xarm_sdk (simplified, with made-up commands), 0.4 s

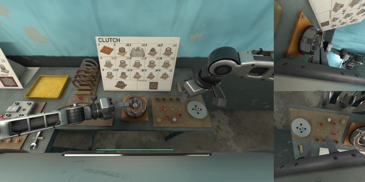R 322 -230 133, 0 0 -100, -33 94 0, 42. L 315 52 80, 35 -87 -34, 13 -31 94, 2. Base. Head 0 57. Camera 110 0 526, 54 0 -84, 0 -100 0
right.set_servo_cartesian([321.6, -230.4, 133.4, 180.0, 0.1, -160.8])
right.set_gripper_position(328)
left.set_servo_cartesian([314.9, 52.4, 80.1, 109.8, 0.0, 21.9])
left.set_gripper_position(17)
base.move(0.0, 0.0, 0.0)
head.move(-0.1, 57.3)

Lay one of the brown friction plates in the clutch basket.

left.set_servo_cartesian([315.3, 52.4, 63.5, 109.9, 0.0, 21.9])
left.set_gripper_position(0)
head.move(0.0, 57.2)
